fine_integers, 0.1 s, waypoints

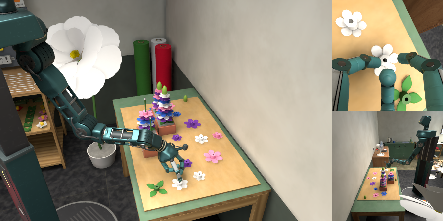R 360 -472 808, 1 -53 -85, -100 -3 1, 31, tips 0 -22 144, 25 14 153, 19 -11 99. Base. Camera -308 -1026 1731, 61 57 -55, 67 -74 -1
36040,-47168,80803,19346,-18819,5423,3141,0,-2167,14436,2508,1448,15297,1852,-1069,9913,0,0,0

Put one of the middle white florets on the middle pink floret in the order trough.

35999,-47245,78662,19352,-18811,5422,3102,0,-2162,14442,2422,1427,15457,1865,-1085,10012,2,0,1
